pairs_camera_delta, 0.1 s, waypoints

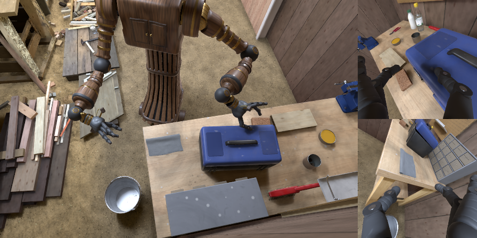R -332 71 1285, 88 42 21, 7 33 -94, 76, tips 0 -47 145, 23 103 129, 0 46 147, -23 103 129. L 394 9 1243, 78 54 32, -55 83 -8, 75, tips 0 47 145, 23 -102 129, 0 -46 147, -23 -102 129. Camera 1323, 4 -44 -90

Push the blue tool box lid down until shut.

R: position x=+0 y=-1 z=+0 rotation rx=+0.5 ry=+0.4 rz=-0.3 grip=+1 thumb thumb_x=+0 thumb_y=+0 thumb_z=+0 index index_x=+0 index_y=+0 index_z=+0 middle middle_x=+0 middle_y=+0 middle_z=+0 ring ring_x=+0 ring_y=+0 ring_z=+0 | L: position x=+0 y=+1 z=+2 grip=+1 thumb thumb_x=+0 thumb_y=+0 thumb_z=+0 index index_x=+0 index_y=+0 index_z=+0 middle middle_x=+0 middle_y=+0 middle_z=+0 ring ring_x=+0 ring_y=+0 ring_z=+0
